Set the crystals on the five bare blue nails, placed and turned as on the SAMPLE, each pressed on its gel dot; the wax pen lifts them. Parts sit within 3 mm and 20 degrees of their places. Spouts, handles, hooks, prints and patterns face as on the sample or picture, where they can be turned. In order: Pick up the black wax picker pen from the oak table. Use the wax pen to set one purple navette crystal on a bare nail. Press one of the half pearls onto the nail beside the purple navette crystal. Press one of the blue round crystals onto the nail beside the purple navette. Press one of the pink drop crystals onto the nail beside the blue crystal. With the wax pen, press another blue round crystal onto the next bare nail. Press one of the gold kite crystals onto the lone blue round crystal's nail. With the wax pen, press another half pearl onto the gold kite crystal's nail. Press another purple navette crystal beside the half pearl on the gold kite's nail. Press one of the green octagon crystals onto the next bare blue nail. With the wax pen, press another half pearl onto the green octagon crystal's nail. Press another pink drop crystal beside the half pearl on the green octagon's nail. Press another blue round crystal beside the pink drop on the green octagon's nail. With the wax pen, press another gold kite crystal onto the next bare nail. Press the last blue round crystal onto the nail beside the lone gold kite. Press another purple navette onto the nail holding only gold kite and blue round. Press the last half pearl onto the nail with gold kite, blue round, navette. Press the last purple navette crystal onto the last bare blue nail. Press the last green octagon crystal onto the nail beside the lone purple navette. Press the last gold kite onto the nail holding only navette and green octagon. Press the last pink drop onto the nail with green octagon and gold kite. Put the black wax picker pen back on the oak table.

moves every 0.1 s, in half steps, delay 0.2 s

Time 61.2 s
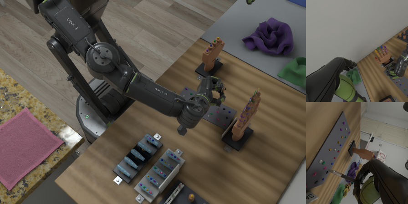C556 R550715403587541527466510594001t517539607i518556610m504555615r490543556l478542551e454665396 L546637433500600500423500564096t515512623i521394624m504394625r487393622l472396602e549616518

R496498504
hold
hold
hold
hold
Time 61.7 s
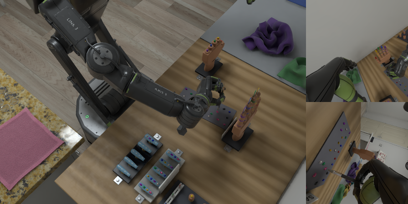C556 R550715403587541527466510594001t517539607i518556610m504555615r490543556l478542551e454665396 L546637433500600500423500563096t515512623i521394624m504394625r487393622l472396602e549616518

R494496502
hold
R494496502
hold
hold
R496496502
